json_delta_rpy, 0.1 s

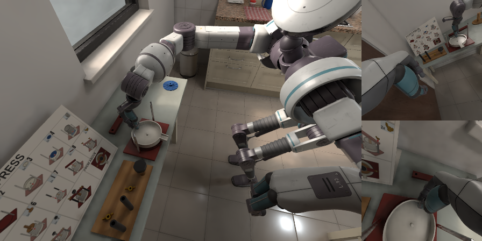R 807 138 58, -25 18 -95, 80 -51 -31, 0, tips 21 49 153, 29 67 154, 5 67 154. L 386 543 331, 0 0 -100, -100 0 0, 28, tips 21 -34 153, 30 -82 155, 6 -82 154. Base. Camera 587 640 715, -1 -64 -77, -100 -2 2

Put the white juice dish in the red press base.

{"right": {"position": {"x": 1.1, "y": -0.2, "z": -4.9}, "rotation": {"roll": 0.1, "pitch": 0.1, "yaw": -0.3}}}
